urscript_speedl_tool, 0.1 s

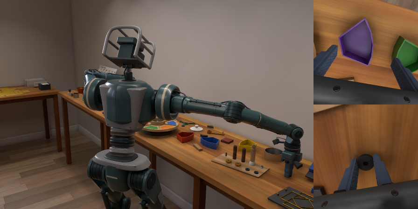R 624 654 1243, -1 100 1, 70 0 72, 28. L -189 558 2042, 0 100 0, -59 0 81, 101. Base. Camera 1530, 0 25 97, 100 0 0

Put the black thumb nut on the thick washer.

speedl(in_tool([0.013, -0.002, -0.130, 0.00, 0.00, 0.00]), a=5) # right
rq_move(255) # right
speedl(in_tool([0.000, 0.000, 0.000, 0.00, 0.00, 0.00]), a=5) # left
rq_move(22) # left
set_base([0.000, 0.000, 0.00])
